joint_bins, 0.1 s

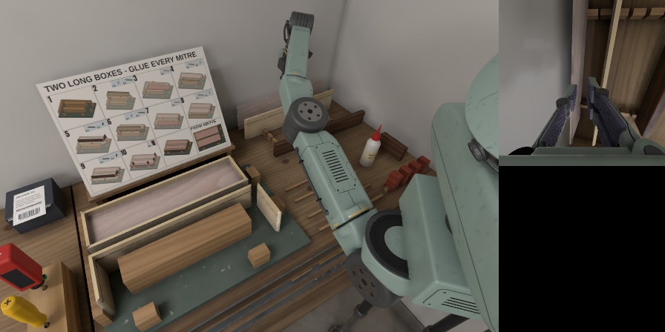R joints 46 110 89 36 87 96 49, 543 -646 145, 15 -16 -98, -73 64 -22, 18. Torso joints 598. Base. Camera 414 300 693, 19 -67 -71, -96 -27 -1

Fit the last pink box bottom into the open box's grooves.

133 128 129 119 129 128 135 37 128 128 128 128
